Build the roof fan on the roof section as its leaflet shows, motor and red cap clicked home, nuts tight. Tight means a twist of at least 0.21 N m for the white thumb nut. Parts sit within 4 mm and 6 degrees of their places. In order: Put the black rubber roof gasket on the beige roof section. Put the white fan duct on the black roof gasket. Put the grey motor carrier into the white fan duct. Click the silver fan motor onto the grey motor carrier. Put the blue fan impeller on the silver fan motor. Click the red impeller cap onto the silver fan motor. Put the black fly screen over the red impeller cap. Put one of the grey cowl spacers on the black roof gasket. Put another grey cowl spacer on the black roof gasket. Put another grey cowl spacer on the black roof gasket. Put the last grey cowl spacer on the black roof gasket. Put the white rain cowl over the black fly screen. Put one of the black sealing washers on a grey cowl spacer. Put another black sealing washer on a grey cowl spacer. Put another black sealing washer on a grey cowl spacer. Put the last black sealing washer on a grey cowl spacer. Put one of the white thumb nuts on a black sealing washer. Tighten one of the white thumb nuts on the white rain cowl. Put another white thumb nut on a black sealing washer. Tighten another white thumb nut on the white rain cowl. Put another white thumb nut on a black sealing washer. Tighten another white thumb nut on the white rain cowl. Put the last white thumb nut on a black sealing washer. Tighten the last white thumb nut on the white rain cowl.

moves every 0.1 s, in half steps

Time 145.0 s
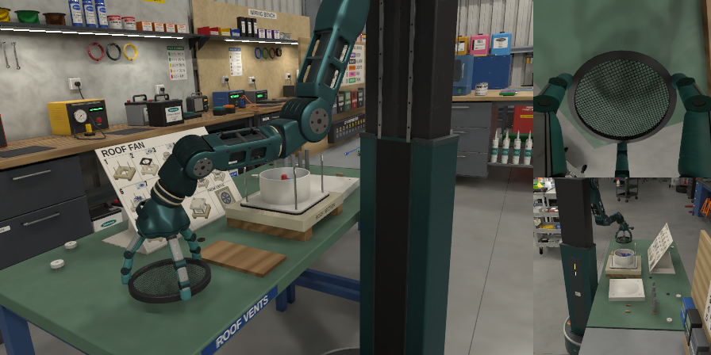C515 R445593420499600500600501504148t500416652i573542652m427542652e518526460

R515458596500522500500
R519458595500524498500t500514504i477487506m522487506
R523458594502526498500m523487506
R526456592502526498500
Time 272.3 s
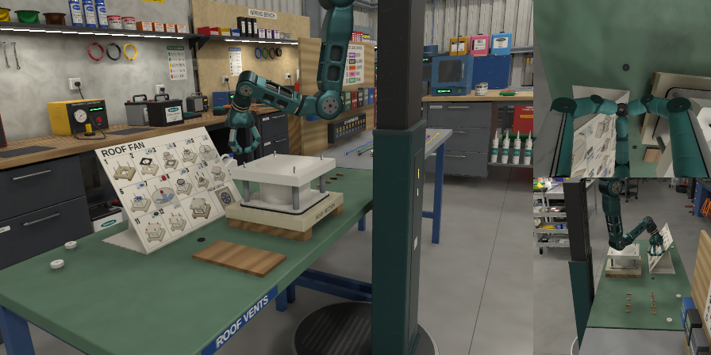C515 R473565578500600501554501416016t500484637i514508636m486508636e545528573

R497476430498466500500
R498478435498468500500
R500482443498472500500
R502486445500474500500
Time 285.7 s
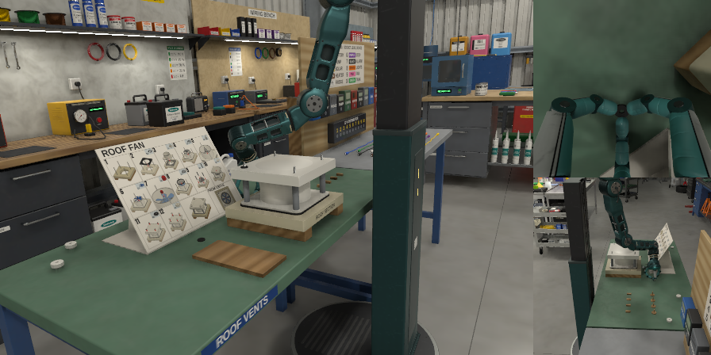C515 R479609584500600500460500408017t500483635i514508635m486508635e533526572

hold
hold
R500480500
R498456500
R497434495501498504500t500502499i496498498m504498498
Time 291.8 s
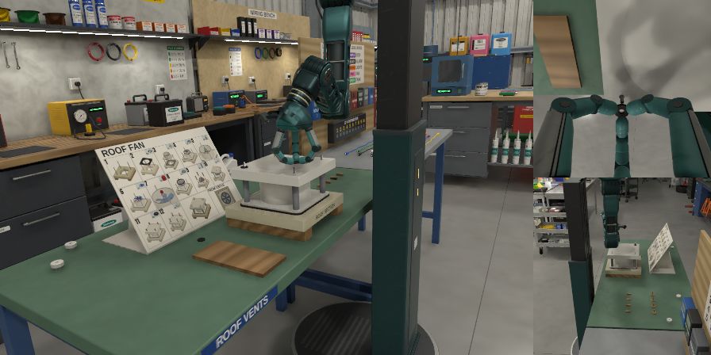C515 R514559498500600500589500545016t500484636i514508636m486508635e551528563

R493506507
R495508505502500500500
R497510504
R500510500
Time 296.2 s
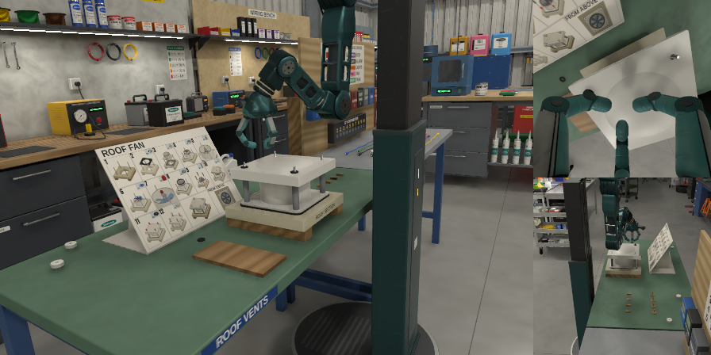C515 R491553532501600501600499500033t500475637i522512637m479512636e550529570

R461496582500534502500
R462496587500534500500
R466496583502532500500
R469496578502532500500
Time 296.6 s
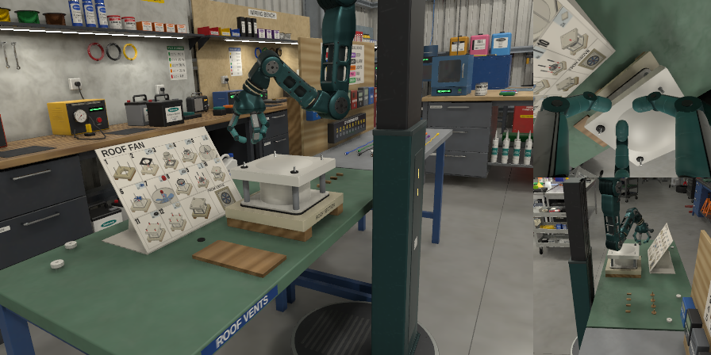C515 R484552548501600500597499477033t500475637i522512637m479512636e549529571

R472496574502530500500
R475496571502526500500
R479496567502524500500
R482496566502524500500
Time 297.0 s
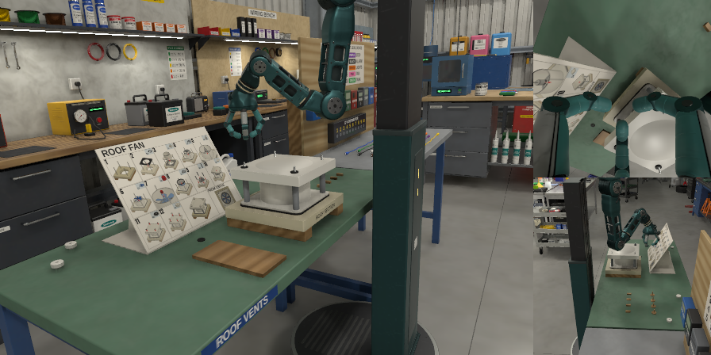C515 R477551566501600500589499455033t500475637i522512637m479512636e547529572

R479496580502528500500
R477496593502534502500
R479496602502536502500
R482494607502534500500
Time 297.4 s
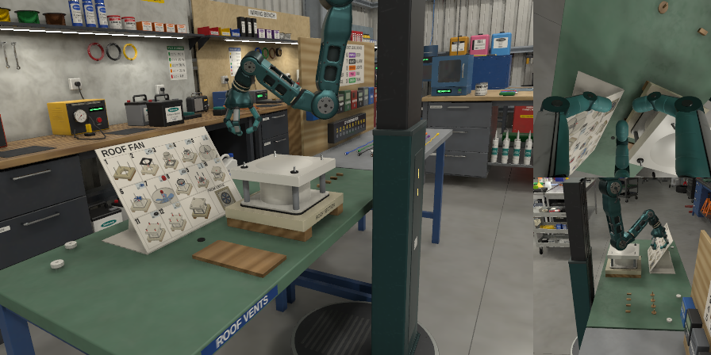C515 R473550583500600500578500437033t500475637i522512637m479512636e542528574

R484494607502534500500
R488496608502532500500
R493496606502530500500
R495494607502530500500
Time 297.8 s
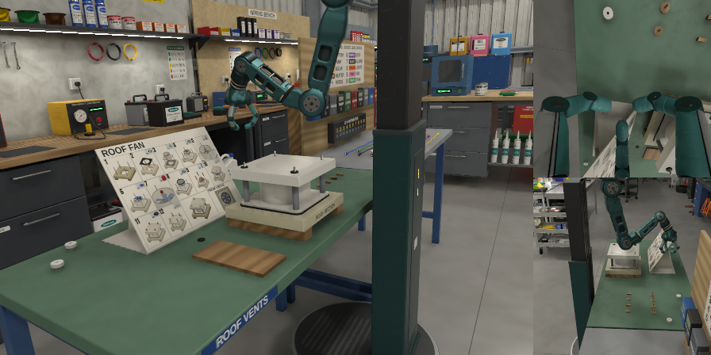C515 R470549610500600500557500418033t500475637i522512637m479512636e534526580

R499494608502528500500
R503494608502528500500
R507496607502526500500
R509496605502526500500
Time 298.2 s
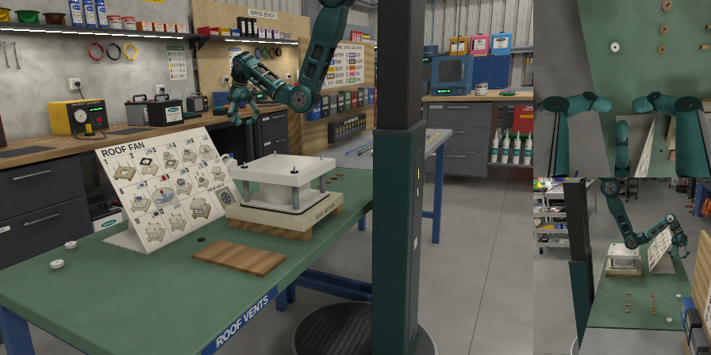C515 R471548634500600500538499408033t500475637i522512637m479512636e528523590

R513494606502524500500
R515494606502524500500
R519496605502522500500
R524496604502522500500
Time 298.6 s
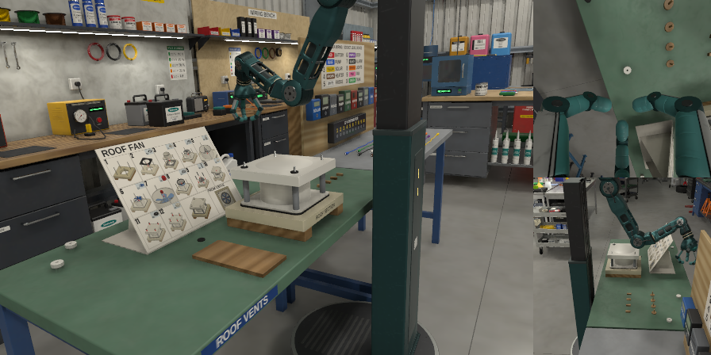C515 R475547657500600500521499402033t500475637i522512637m479512636e523518601

R528494603502522500500
R532494601502520500500
R535494600502520500500
R538494601502520500500
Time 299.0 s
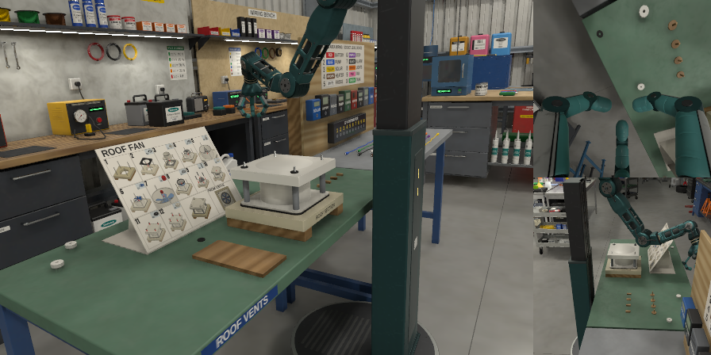C515 R481546680500600499505499400033t500475637i522512637m479512636e522511615

R543494599502518500500
R543496595502518500500
R545496588502518500500
R544496579502514500500
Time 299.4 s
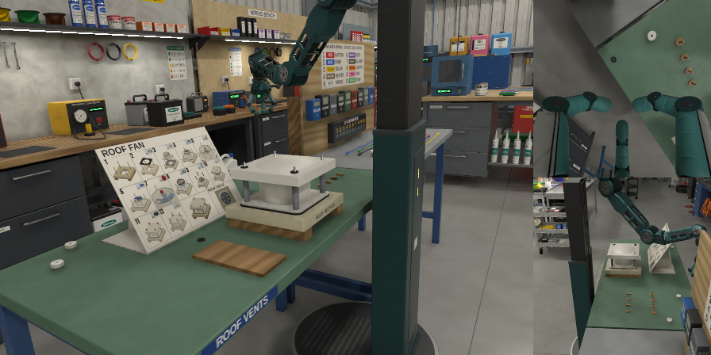C515 R491545701500600499491499400033t500475637i522512637m479512636e523502628

R536496559502510500500
R523496539502508500500
R511498518
R501498504
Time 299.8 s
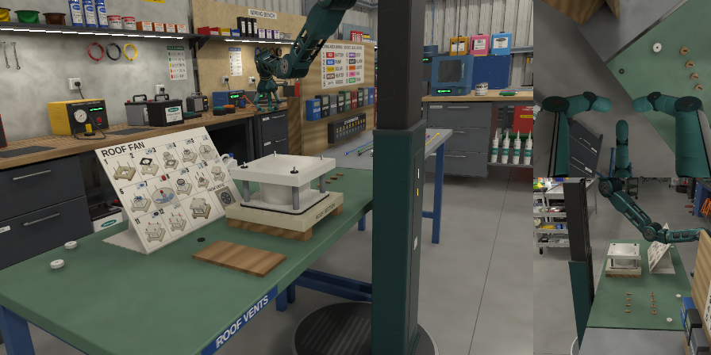C515 R497545710500600500485500401033t500475637i522512637m479512636e524496635

hold
hold
R500502500
R500506500
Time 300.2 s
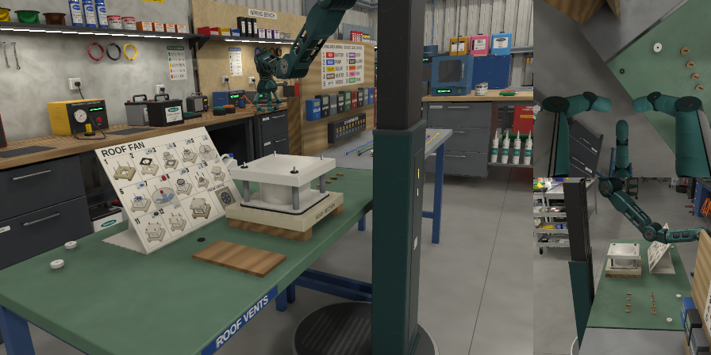C515 R497545710500600500485500401033t500475637i522512637m479512636e524496634

R500514500e500514500
R500524500e498526500
R500534500e500536500
R500542500e500538500
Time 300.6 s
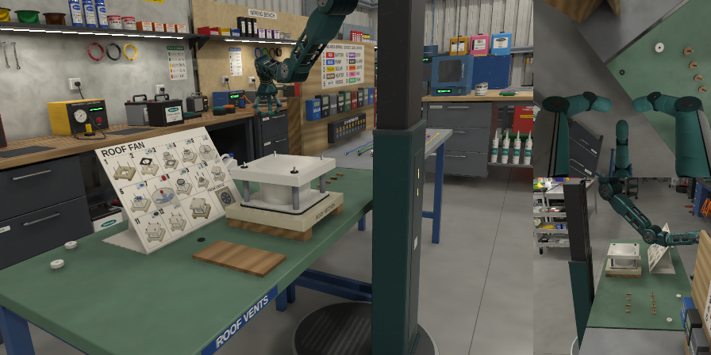C515 R497550710500600500485500401033t500475637i522512637m479512636e524501634

R500548500e500540500
R500546500e500540500
R500540500e498540500
R500538500e498540500
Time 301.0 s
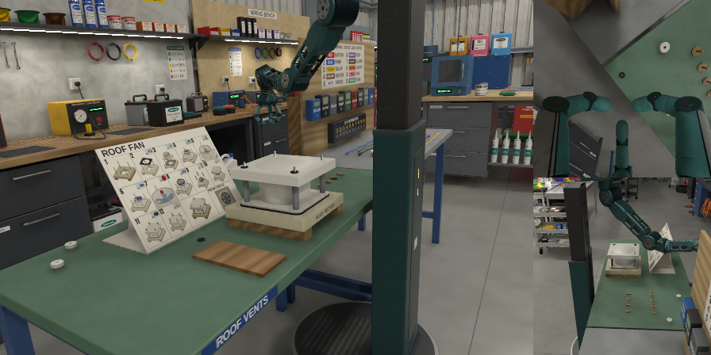C515 R497560710500600500485500401033t500475637i522512637m479512636e524510634

R500538500e498540500
R500540500e500540500
R500538500e498540500
R500540500e498540500
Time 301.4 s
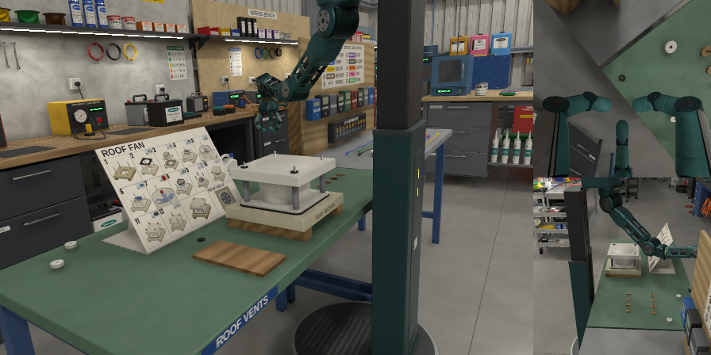C515 R497568710500600500485500401033t500475637i522512637m479512636e524519634

R500538500e498540500
R500540498e498540500
R500538498e498538500
R500536500e498536500
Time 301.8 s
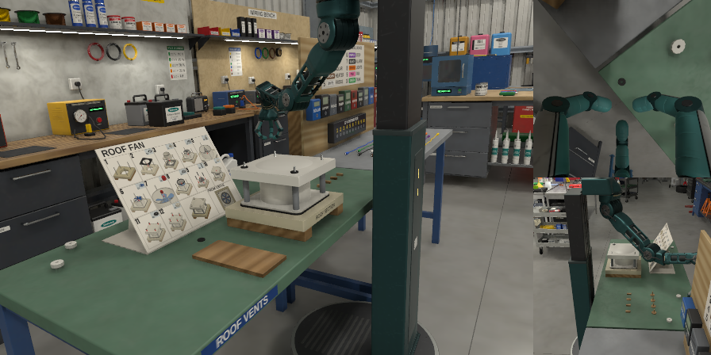C515 R497578710500600500485500401033t500475637i522512637m479512636e524527634

R500534500e498536502
R500536500e498538502
R500538500e498538500
R500538500e498536500
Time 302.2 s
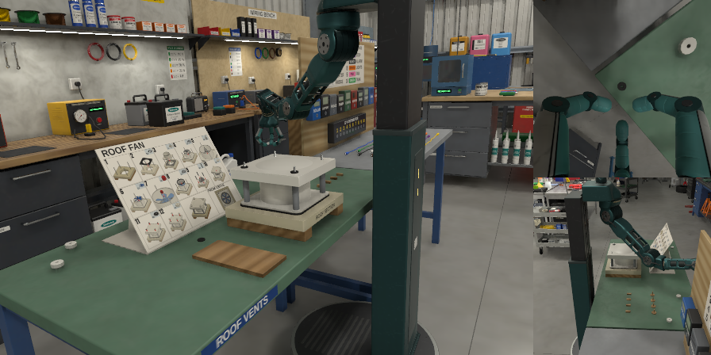C515 R497586710500600500485500401033t500475637i522512637m479512636e524536634

R500536500e498536500
R500536500e498538500
R500536500e498538500
R500536500e498538500
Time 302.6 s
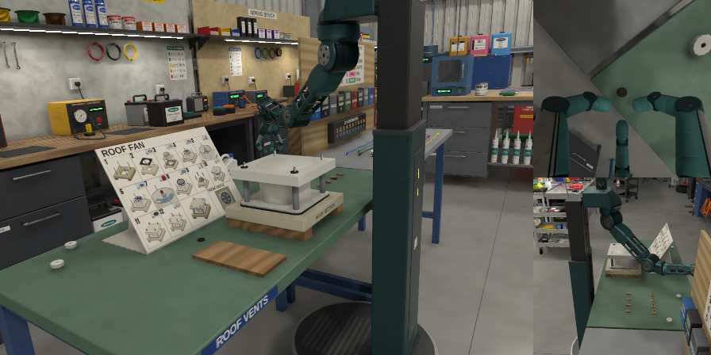C515 R497594710500600500485500401033t500475637i522512637m479512636e524544634

R500532500e498538502
R500524500e498534502
R500512500e498520502
hold
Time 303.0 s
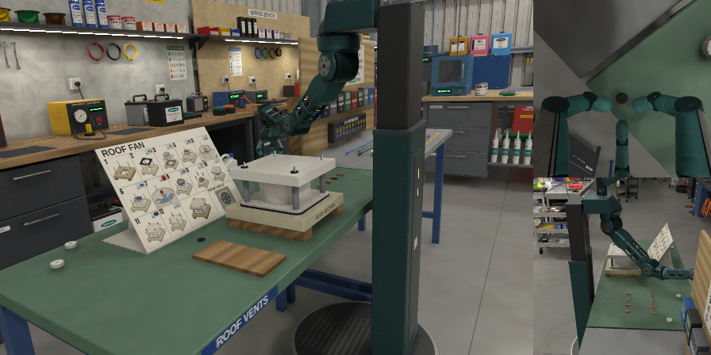C515 R497599710500600500485500401033t500475637i522512637m479512636e524551634

hold
R500502498
hold
hold
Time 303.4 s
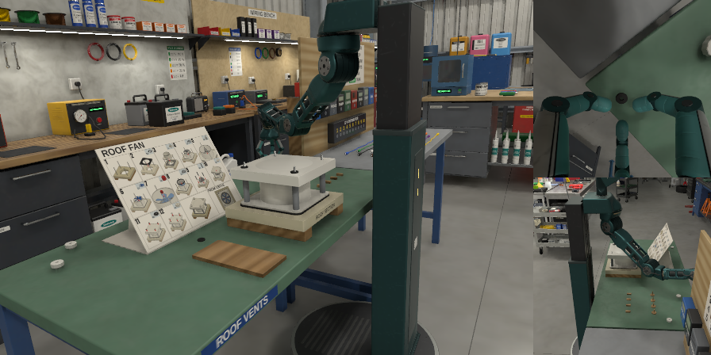C515 R497599710500600500485500401033t500475637i522512637m479512636e524551634

R498514500
R498526502
R498532500498500500500
R500532500
